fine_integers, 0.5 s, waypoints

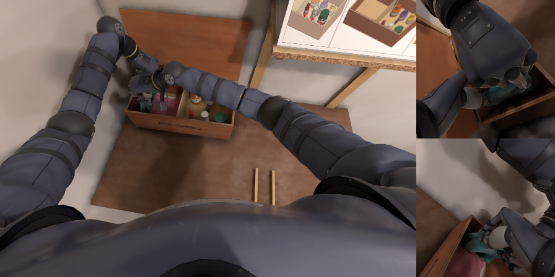R 540 208 154, 19 28 -94, 17 94 31, 0, tips 14 36 125, 24 48 125, 7 49 127, -10 43 56, -22 42 51. L 630 187 147, 18 28 -94, 17 94 31, 0, tips 15 -38 125, 25 -52 126, 6 -53 126, -10 -43 56, -22 -42 51. Base. Head -6 66. Camera 110 -6 692, 41 -4 -91, -10 -100 0
54031,20799,15418,2959,29317,4484,0,1430,3595,12536,2368,4845,12515,701,4946,12659,-1034,4251,5593,-2178,4198,5083,63023,18724,14663,2932,29419,4529,0,1550,-3800,12539,2481,-5221,12616,626,-5289,12601,-992,-4311,5583,-2213,-4209,5088,0,0,0,-999,11486

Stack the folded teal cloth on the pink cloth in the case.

53534,18246,14290,3140,29786,2851,0,1632,5146,12051,2225,4411,12350,565,4132,12252,-1056,4283,5574,-2139,4194,5079,62527,16237,13670,3151,29756,2944,0,1644,-5280,12067,2274,-4491,12317,563,-4703,12251,-1002,-4334,5574,-2170,-4185,5118,16,0,5,-1000,11486
